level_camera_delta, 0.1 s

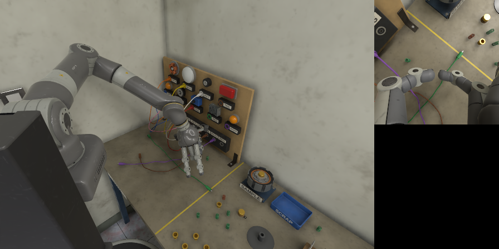R 63 678 702, 44 89 -10, -20 -1 -98, 5, tips 0 -16 158, 30 124 158, 0 13 160, -30 124 157. Base. Camera 798, 0 58 82, 100 0 0

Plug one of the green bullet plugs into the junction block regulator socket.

R508506480498518501501t500500500i500501499m500500500r500500500 B500500500
